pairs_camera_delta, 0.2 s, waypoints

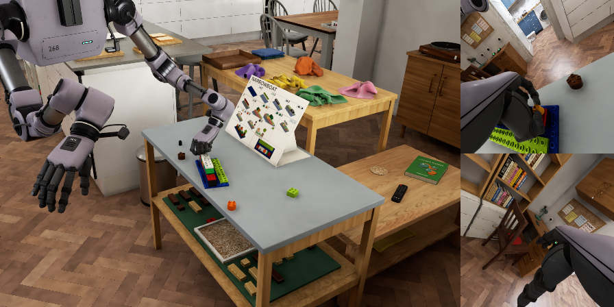R -354 99 945, -16 96 22, -17 19 -97, 96, tips 15 -12 123, 26 105 124, 5 106 125, -16 106 122, -40 102 103. L -121 8 1774, -5 90 43, 71 -27 65, 4, tips 15 -32 108, 22 -57 109, 5 -45 63, -12 -43 55, -28 -40 51. Base. Camera 869, 1 -89 -46

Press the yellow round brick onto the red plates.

R: position x=+0 y=+0 z=+0 thumb thumb_x=+0 thumb_y=+0 thumb_z=+0 index index_x=+0 index_y=+0 index_z=+0 | L: position x=+0 y=+3 z=+1 grip=-4 thumb thumb_x=+2 thumb_y=-9 thumb_z=-3 index index_x=-1 index_y=+10 index_z=-7 middle middle_x=+0 middle_y=+0 middle_z=+0 ring ring_x=+0 ring_y=+0 ring_z=+0 little little_x=+0 little_y=+0 little_z=+0 | base forward=+0 left=+0 turn_left=+0.0
